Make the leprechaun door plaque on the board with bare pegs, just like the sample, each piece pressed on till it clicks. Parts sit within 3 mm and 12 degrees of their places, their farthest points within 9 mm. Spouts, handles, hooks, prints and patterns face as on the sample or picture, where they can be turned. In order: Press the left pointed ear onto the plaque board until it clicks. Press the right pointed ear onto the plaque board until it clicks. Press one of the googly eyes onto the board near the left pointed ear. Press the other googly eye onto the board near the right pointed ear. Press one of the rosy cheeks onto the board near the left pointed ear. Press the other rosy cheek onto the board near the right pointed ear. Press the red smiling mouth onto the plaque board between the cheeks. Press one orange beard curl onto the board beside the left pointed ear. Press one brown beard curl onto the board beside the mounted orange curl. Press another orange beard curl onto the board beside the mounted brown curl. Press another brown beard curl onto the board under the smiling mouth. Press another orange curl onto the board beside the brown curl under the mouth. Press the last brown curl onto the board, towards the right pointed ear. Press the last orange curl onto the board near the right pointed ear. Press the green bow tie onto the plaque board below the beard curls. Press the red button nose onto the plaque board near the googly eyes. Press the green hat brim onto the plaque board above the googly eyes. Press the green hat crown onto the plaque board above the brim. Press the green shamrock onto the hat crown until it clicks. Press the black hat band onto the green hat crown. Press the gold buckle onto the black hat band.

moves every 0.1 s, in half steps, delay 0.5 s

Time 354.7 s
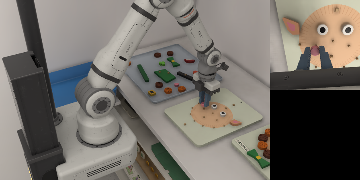C536 R569733547500600500555500417019e519601521

R500504500
R500510500
R500514500
R499512501
R499510501
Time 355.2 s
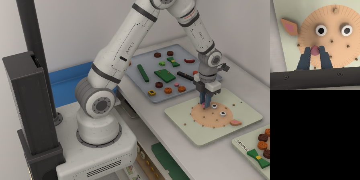C536 R569733547500600500555500417019e520601521

R500510500
R500514500
R500518500
R500518500
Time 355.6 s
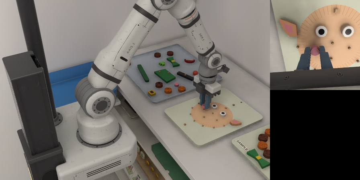C536 R570735547500600500555500417019e521602522

R500522500
hold
hold
R500510500
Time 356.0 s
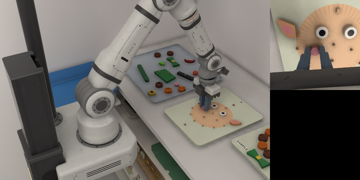C536 R569738547500600500555500416019e522603523

R500502500
R500500500
hold
hold
